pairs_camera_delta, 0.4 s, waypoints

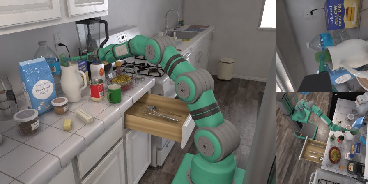R -423 -185 1303, -94 6 34, 19 91 36, 0. Camera 1553, -2 -91 -42

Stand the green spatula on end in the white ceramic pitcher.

position x=-1 y=+15 z=+8 rotation rx=-0.4 ry=+0.2 rz=-0.1
